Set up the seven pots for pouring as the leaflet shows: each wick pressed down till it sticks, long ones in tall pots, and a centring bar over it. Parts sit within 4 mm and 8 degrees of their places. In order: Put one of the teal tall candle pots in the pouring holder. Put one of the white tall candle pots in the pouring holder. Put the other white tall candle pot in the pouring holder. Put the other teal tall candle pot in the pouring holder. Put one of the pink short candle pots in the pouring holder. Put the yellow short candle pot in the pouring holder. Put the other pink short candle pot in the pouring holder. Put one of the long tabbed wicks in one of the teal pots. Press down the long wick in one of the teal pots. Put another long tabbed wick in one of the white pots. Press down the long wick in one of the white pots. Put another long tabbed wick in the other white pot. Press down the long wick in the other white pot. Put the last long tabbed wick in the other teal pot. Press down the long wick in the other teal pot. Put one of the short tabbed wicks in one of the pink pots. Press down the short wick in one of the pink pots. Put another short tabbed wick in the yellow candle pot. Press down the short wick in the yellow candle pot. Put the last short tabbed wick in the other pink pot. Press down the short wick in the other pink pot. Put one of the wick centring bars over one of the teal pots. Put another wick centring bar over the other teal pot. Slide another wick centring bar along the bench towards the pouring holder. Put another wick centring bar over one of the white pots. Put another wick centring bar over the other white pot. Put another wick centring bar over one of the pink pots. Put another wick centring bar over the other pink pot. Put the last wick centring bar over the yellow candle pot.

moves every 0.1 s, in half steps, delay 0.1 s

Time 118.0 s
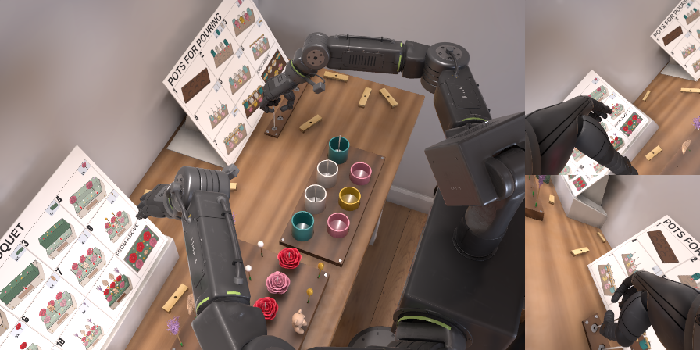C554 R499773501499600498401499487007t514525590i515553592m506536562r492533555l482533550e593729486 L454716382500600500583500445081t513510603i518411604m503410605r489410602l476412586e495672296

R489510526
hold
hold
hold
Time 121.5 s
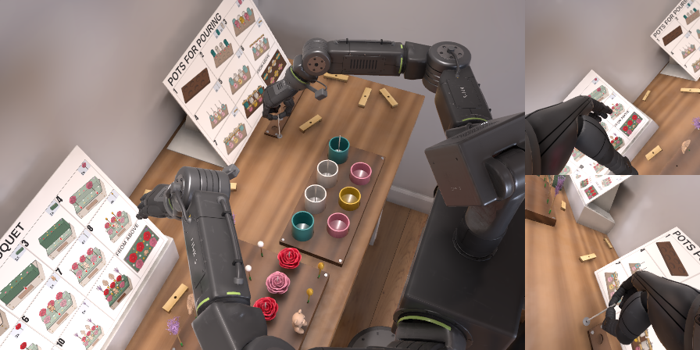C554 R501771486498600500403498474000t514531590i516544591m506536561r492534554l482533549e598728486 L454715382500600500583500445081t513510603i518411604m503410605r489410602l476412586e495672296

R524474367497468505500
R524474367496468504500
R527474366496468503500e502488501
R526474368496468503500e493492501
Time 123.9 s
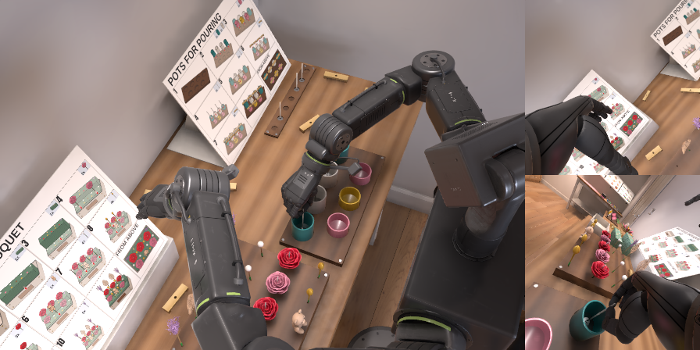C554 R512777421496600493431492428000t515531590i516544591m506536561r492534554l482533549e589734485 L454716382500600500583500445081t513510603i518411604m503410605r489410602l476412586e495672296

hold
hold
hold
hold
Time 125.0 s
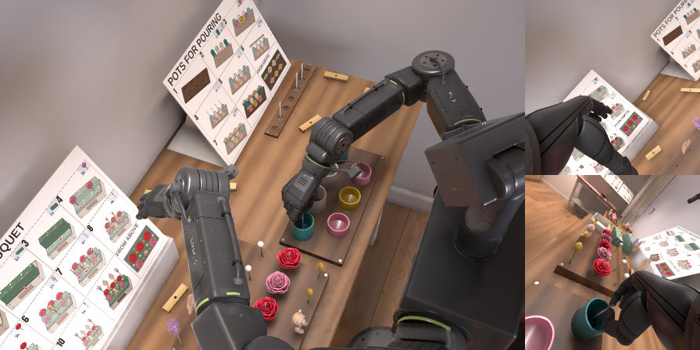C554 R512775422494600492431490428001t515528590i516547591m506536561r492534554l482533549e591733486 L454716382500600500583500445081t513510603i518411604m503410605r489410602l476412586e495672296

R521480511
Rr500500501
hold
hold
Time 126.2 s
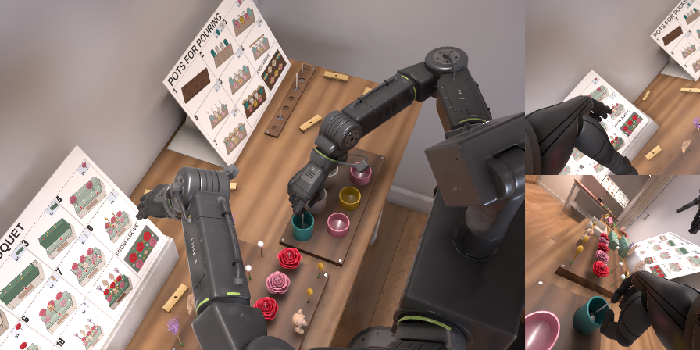C554 R515775424490599490431486429005t515526590i515552591m506536562r492534555l482533550e597732486 L454715382500600500583500445081t513510603i518411604m503410605r489410602l476412586e495672296

R498516495
R497520496
R496524496i499502504
R496526498i499504505
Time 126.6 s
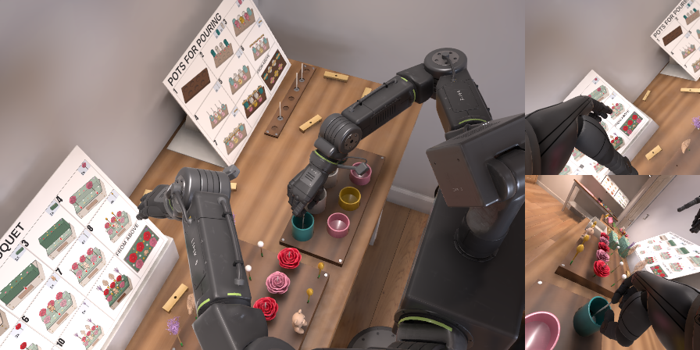C554 R514776423489599490431485429004t515526590i516549587m506536562r492534555l482533550e596733486 L454715382500600500583500445081t513510603i518411604m503410605r489410602l476412586e495672296

R499524497i498505507
hold
Ri498507509
Ri498508510
Ri497510510
Ri497511511
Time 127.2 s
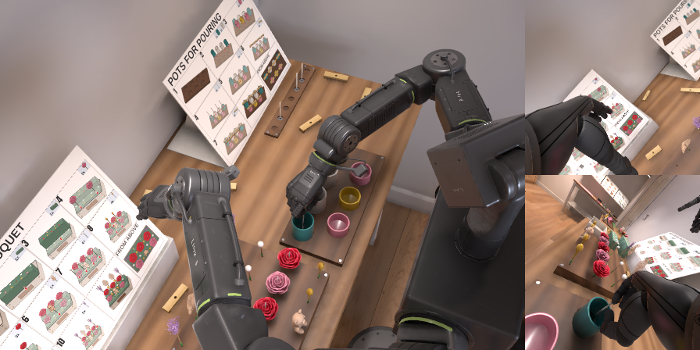C554 R514776423489599489431485429003t515527590i516548585m506536562r492534555l482533550e595733486 L454715382500600500583500445081t513510603i518411604m503410605r489410602l476412586e494672296

R504514502
R504504504i497511511
R506488505i497512511
R507470504i497511510
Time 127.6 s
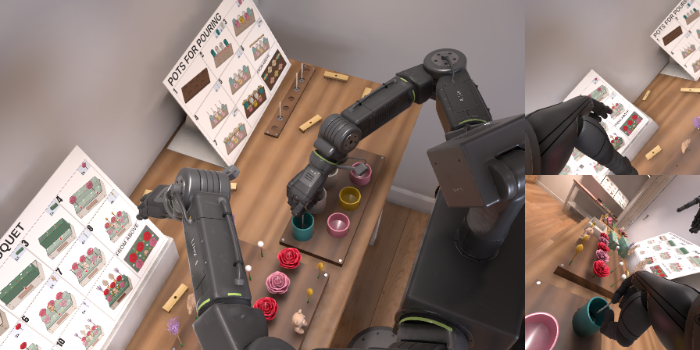C554 R515775423489599489431485429005t515527590i515552591m506536562r492534555l482533550e596732486 L454716382500600500583500445081t513510603i518411604m503410605r489410602l476412586e494672296

R506464501
R505472498
Ri501496497
Ri502493494
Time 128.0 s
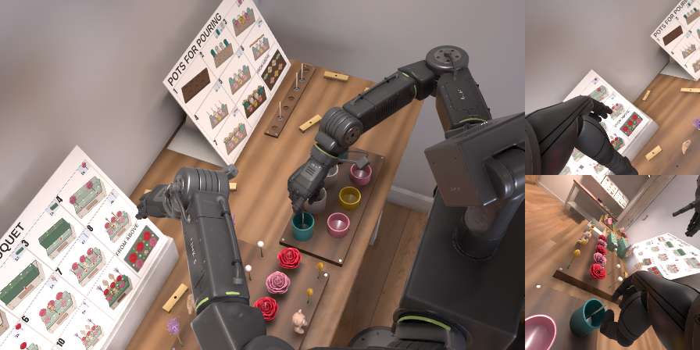C554 R515771424490599490431486429009t515526590i513560597m506536562r492534555l482533550e597731486 L454715382500600500583500445081t513510603i518411604m503410605r489410602l476412586e495672296

Ri502493494
Ri501496497
R500498500t499498500i500497499
R500494509500502500500t500501499i501495498m500500499r500500499l501500499
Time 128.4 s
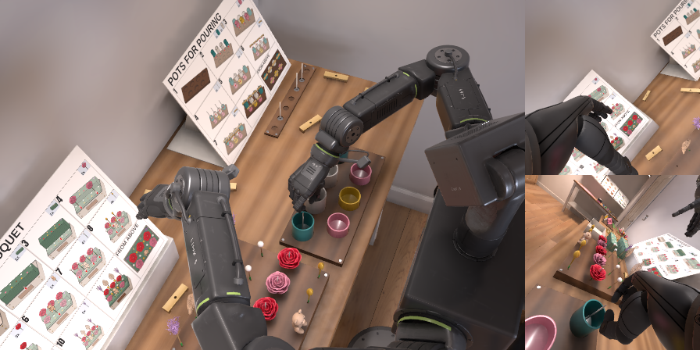C554 R515771424490599490431486429006t515526590i515553592m506536562r492534555l482533550e597731486 L454715382500600500583500445081t513510603i518411604m503410605r489410602l476412586e495672296

R502490523500506500500t500498500i500499499m499500500r500499500l501500500
R504494555501518498500t500500501i500501500
R503500587502528496500t500500501
R504506612504536497500
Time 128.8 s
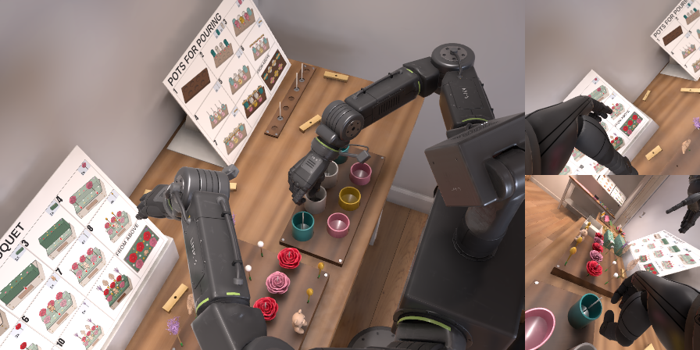C554 R515770434490599491423487437006t515526591i515552591m505536562r492533555l483533550e602729486 L454715382500600500583500445081t513510603i518411604m503410605r489410602l476412586e495672296

R504508625504540497500
R506508631504542497500
R505508632502542496500
R505510632503542495500
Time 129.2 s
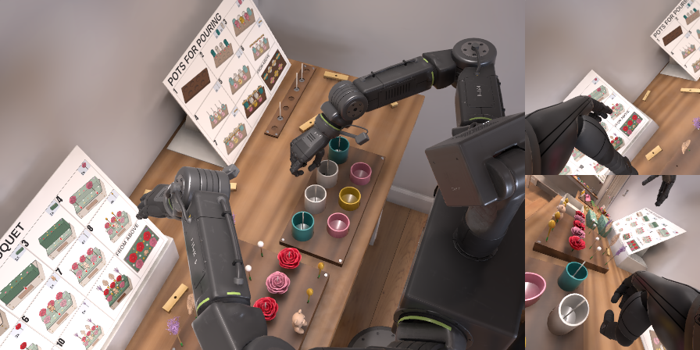C554 R516771453490599494412489454006t515526591i515553591m505536562r492533555l483533550e612725485 L454715382500600500583500445081t513510603i518411604m503410605r489410602l476412586e495672296

R505510632503542495500
R505510632504542496500
R504508634504544497500
R503508633504544497500
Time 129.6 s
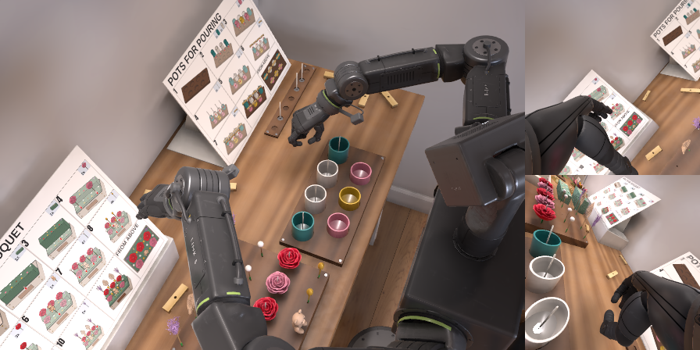C554 R516773476492600497403492477006t515526591i515553591m505536562r492533555l483533550e616723484 L454715382500600500583500445081t513510603i518411604m503410605r489410602l476412586e495672296

R503508633502544496500
R505510632503542495500
R505510632503542495500
R503508631503542495500
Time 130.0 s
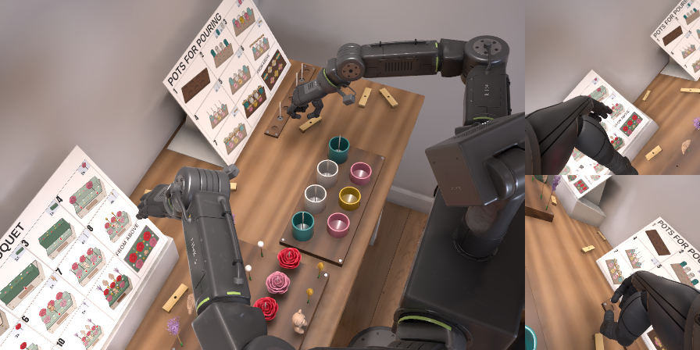C554 R517775499494600499400494501006t515526591i515553591m505536562r492533555l483533550e615723484 L454715382500600500583500445081t513510603i518411604m503410605r489410602l476412586e495672296

R503508633502544496500
R503508633500544496500e460510509
R503508633500544496500
R501508632502542496500
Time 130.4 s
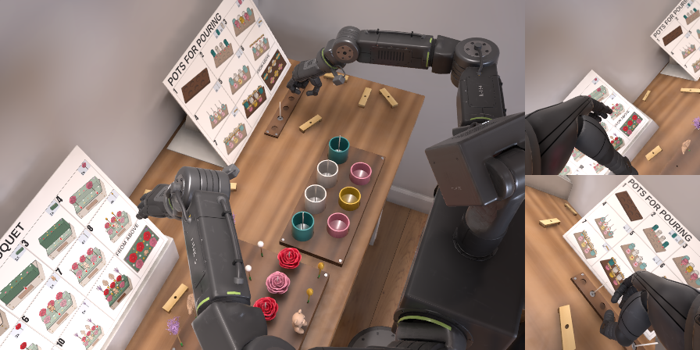C554 R518777521497600499403497526006t515526591i515553591m505536562r492533555l483533550e609725485 L454715382500600500583500445081t513510603i518411604m503410605r489410602l476412586e495672296

R502508631502542496500
R502508626500542496500
R502508617500540496500
R501510588502530496500
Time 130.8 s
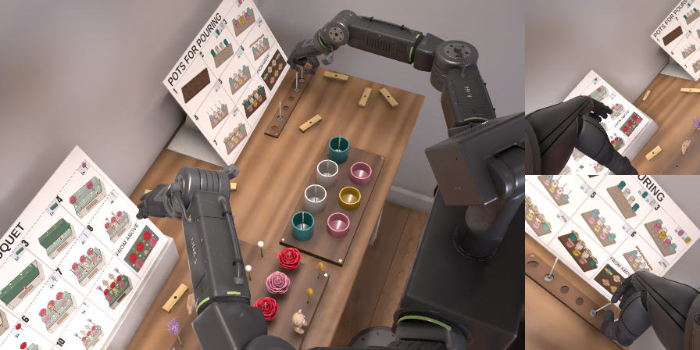C554 R518778545499600499413500550006t515526591i515553591m505536562r492533555l483533550e597729486 L454715382500600500583500445081t513510603i518411604m503410605r489410602l476412586e495672296

R500514558504520497500
R500510527503510499500
hold
R500500500
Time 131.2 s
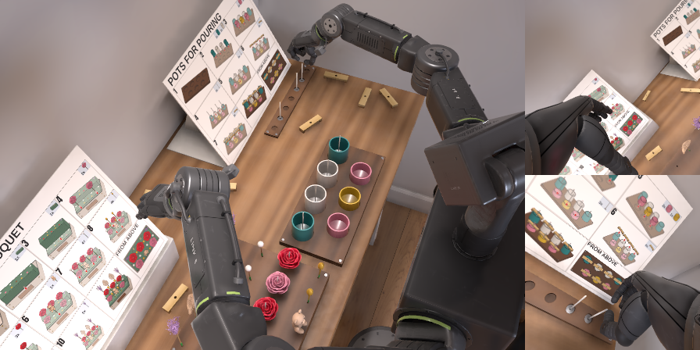C554 R518780551500600499417500555006t515526591i515553591m505536562r492533555l483533550e590730486 L454715382500600500583500445081t513510603i518411604m503410605r489410602l476412586e495672296

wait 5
R500496496
hold
hold
hold
R503502495
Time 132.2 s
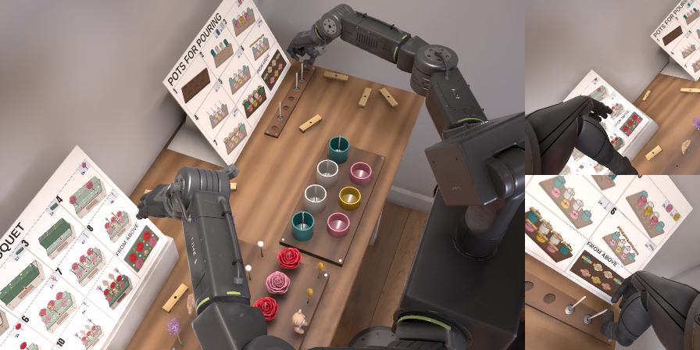C554 R518780551500600500417500555006t515526591i515553591m505536562r492533555l483533550e590730486 L454715382500600500583500445081t513510603i518411604m503410605r489410602l476412586e495672296

R504506496
R504514496501502498500
R504518497
R502520496
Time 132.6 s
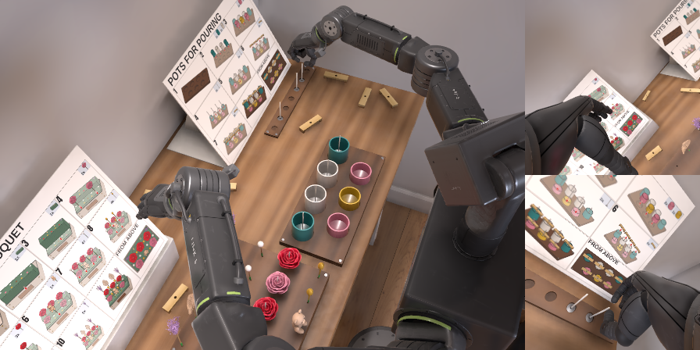C554 R518782551500600500417500556006t515526591i515553591m505536562r492533555l483533550e590731486 L454715382500600500583500445081t513510603i518411604m503410605r489410602l476412586e495672296

R502518496500500500500
R502512496
hold
hold
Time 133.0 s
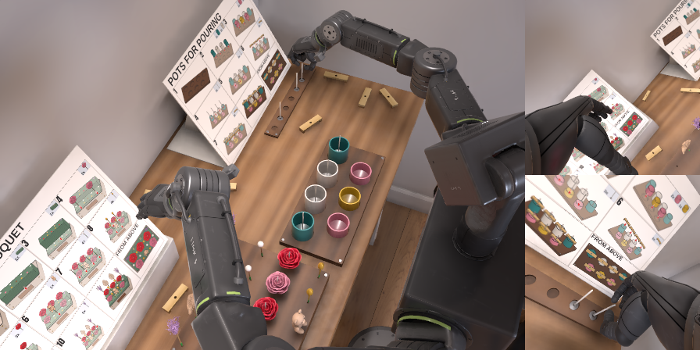C554 R518785551501600500417501556006t515526591i515553591m505536562r492533555l483533550e589732486 L454715382500600500583500445081t513510603i518411604m503410605r489410602l476412586e495672296

hold
R499498497t500503500i500497500
Rt500506499i500495500
Rt500505500
R502498496i501495500
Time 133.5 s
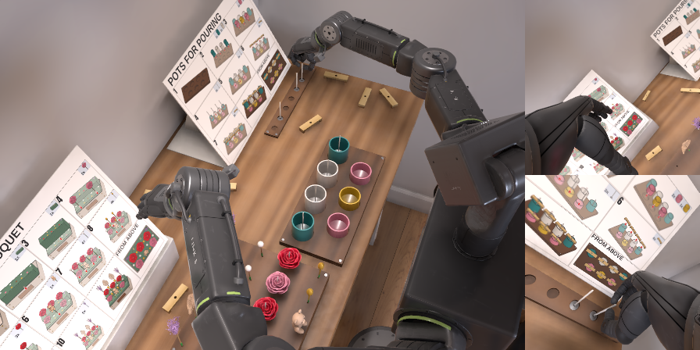C554 R518785551501600500417501556000t515530590i515549592m505536562r492533555l483533550e589732486 L454715382500600500583500445081t513510603i518411604m503410605r489410602l476412586e495672296

Rt500502500i501495500
Rt500502500i501495500
Rt500503500i500496500
Rt500499499i500499499
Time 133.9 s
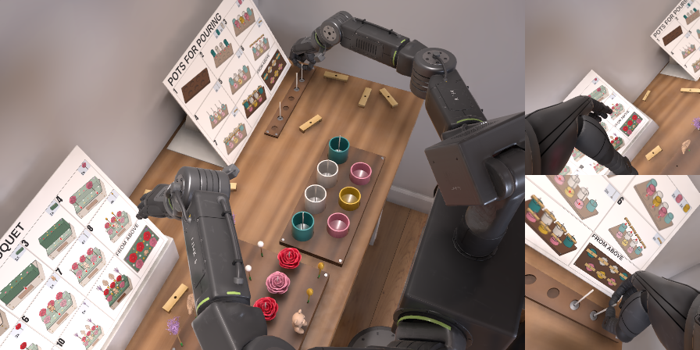C554 R518785551500600500417500556000t515532591i516545592m505536562r492533555l483533550e589732486 L454715382500600500583500445081t513510603i518411604m503410605r489410602l476412586e495672296

Rl500500499
Rt500499499m500500499r500501499
Rt500501500i500499500
R501496498
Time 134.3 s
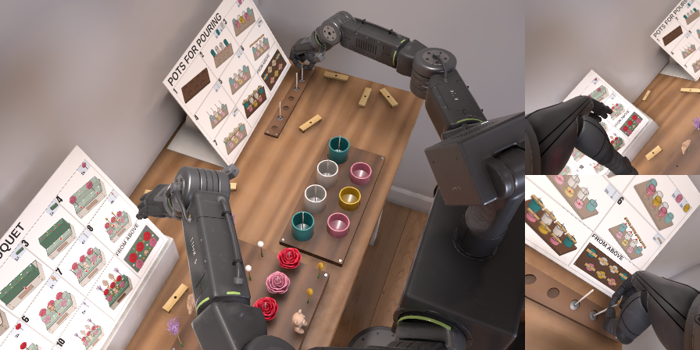C554 R518786551501600500417501556000t514531590i516544592m505536561r492534554l482533549e589732486 L454715382500600500583500445081t513510603i518411604m503410605r489410602l476412586e495672296

R502484496
R503470490500498500500
R513460466502488501500i500499499
R523458436501476503500
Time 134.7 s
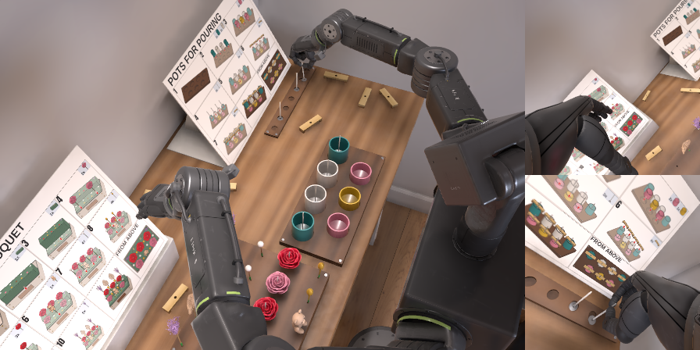C554 R518782549500600500416500554000t514531591i516544592m505536561r492534554l482533549e592731486 L454716382500600500583500445081t513510603i518411604m503410605r489410602l476412586e495672296

R536462406501464503500
R540466388500458504500
R542470380500454504500
R543472378498454504500
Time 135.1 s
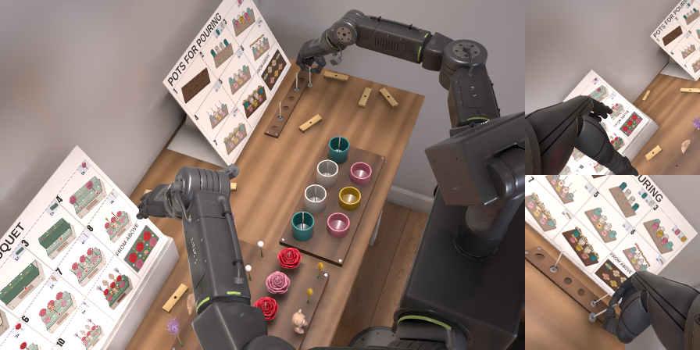C554 R525776531498600502405497532000t514531591i516544591m505536561r492534554l482533549e609726485 L454715382500600500583500445081t513510603i518411604m503410605r489410602l476412586e495672296

R543472378498452504500
R544472377498452504500
R544472377498452504500
R543472378496454503500
